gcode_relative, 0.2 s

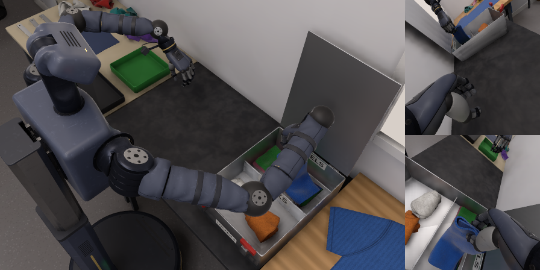R 572 -395 1001, -4 -27 -96, 13 95 -28, 2, tips 19 44 122, 21 62 125, 4 59 125, -13 56 122, -27 58 109. L 540 154 973, 0 0 -100, -15 99 0, 30, tips 15 -24 124, 21 -69 125, 4 -69 125, -12 -70 122, -28 -71 110. Base. Camera -146 -738 2062, 41 45 -79, 73 -68 -1

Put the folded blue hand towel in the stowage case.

T1 G91 G1 X3.2 Y16.9 Z-21.8 A2.6 B-0.8 C-0.9 S0.0
T2 G91 G1 X0.0 Y0.0 Z0.0 A0.0 B0.0 C0.0 S29.6
